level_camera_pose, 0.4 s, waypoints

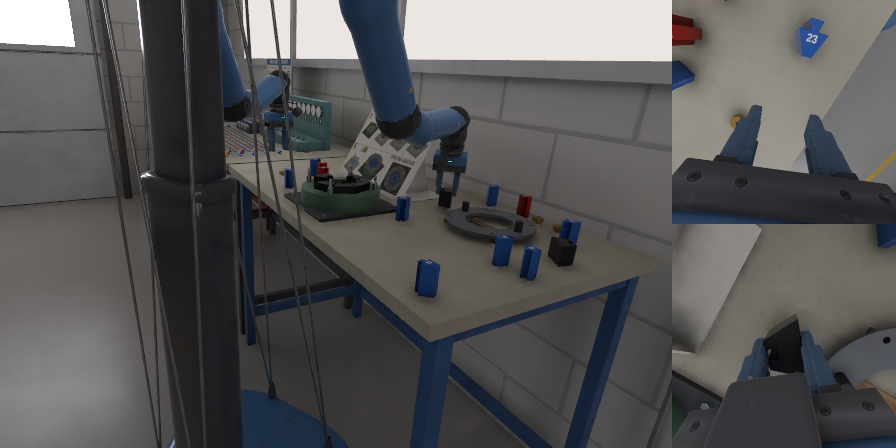R 354 341 1282, 7 97 23, 95 0 -31, 37. L -193 275 1536, 0 100 0, -75 -1 -67, 48. Base. Camera 402, 1 34 94, 100 -4 0
R588585571507597523595500469037 L452569634500600500425499433048 B500500500

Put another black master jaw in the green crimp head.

R589588570507597523595500470026 L452569634500600500425500434048
